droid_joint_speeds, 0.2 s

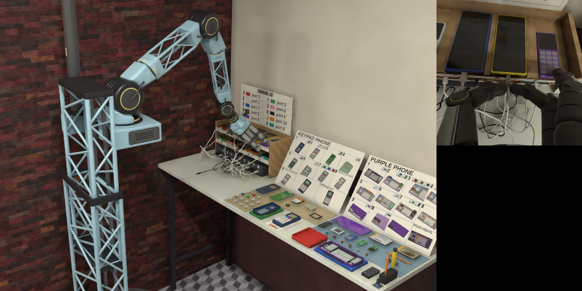R joints -4 54 8 108 28 -22 63, 834 107 177, 61 0 -79, 5 -100 4, 4, tips 0 -17 159, 30 95 176, 0 11 161, -30 94 177. Torso joints 764. Camera -784 -1840 1063, 55 76 -34, 81 -58 1

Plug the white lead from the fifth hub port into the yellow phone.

[-0.04, -0.01, -0.04, -0.01, 0.07, 0.02, 0.00, 1.00, 0.000, 0.005, -0.005, 0.000, 0.000, 0.000, 0.000, -0.010, -0.010, 0.000, 0.000, 0.000, 0.000]
